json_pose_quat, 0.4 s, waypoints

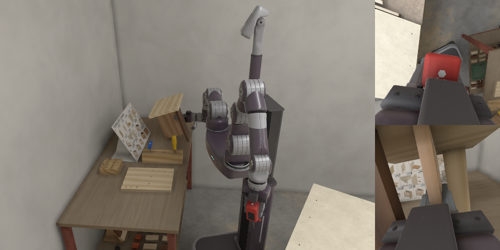R 231 -712 953, 96 -27 -1, -27 -96 0, 22. L 87 467 1079, 1 1 -100, 77 -64 0, 46. Base. Camera 498 1293 1908, -16 -88 -45, -98 18 0
{"right": {"position": [0.231, -0.712, 0.953], "rotation": [0.095, 0.706, -0.097, 0.695], "gripper": 0.022}, "left": {"position": [0.087, 0.467, 1.079], "rotation": [0.003, -0.905, -0.426, -0.005], "gripper": 0.046}, "base": [0.000, 0.000, 0.000]}

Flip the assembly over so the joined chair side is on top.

{"right": {"position": [0.231, -0.711, 0.951], "rotation": [0.097, 0.691, -0.101, 0.709], "gripper": 0.001}, "left": {"position": [0.087, 0.469, 1.080], "gripper": 0.036}}
